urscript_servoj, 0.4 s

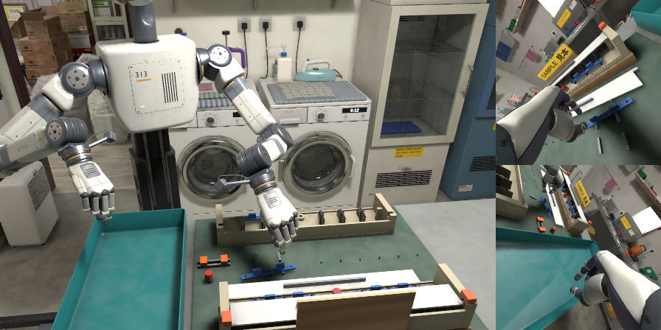R joints 21 56 -19 135 45 -82 23, 466 -255 166, 12 -12 -99, 92 39 6, 4, tips 15 33 124, 16 60 126, 6 44 74, -10 40 66, -22 39 60. L joints 45 19 -45 88 11 -74 33, 680 117 89, 18 14 -97, -98 13 -16, 8, tips 15 -31 124, 15 -63 126, 7 -43 74, -10 -40 66, -22 -39 59. Torso joints 778. Camera 1311 -283 717, -79 39 -47, 45 89 -1
servoj([0.3743, 0.9845, -0.3400, 2.3494, 0.7782, -1.4320, 0.3964]) # right
rq_move(245) # right
set_thumb([0.015, 0.033, 0.124]) # right
set_index([0.016, 0.060, 0.126]) # right
set_middle([0.006, 0.044, 0.074]) # right
set_ring([-0.010, 0.040, 0.066]) # right
set_little([-0.022, 0.039, 0.060]) # right
servoj([0.7844, 0.3300, -0.7838, 1.5340, 0.1882, -1.2962, 0.5717]) # left
rq_move(235) # left
set_thumb([0.015, -0.031, 0.124]) # left
set_index([0.015, -0.063, 0.126]) # left
set_middle([0.007, -0.043, 0.074]) # left
set_ring([-0.010, -0.040, 0.066]) # left
set_little([-0.022, -0.039, 0.059]) # left
set_torso([0.778])

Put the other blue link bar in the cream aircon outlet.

servoj([0.3715, 0.9859, -0.3375, 2.3482, 0.7804, -1.4284, 0.3954]) # right
set_thumb([0.015, 0.032, 0.124]) # right
set_index([0.015, 0.060, 0.125]) # right
set_ring([-0.010, 0.040, 0.065]) # right
set_little([-0.021, 0.039, 0.059]) # right
servoj([0.7806, 0.2964, -0.7923, 1.4515, 0.1525, -1.2343, 0.5907]) # left
set_thumb([0.014, -0.030, 0.124]) # left
set_index([0.015, -0.064, 0.125]) # left
set_little([-0.021, -0.039, 0.059]) # left
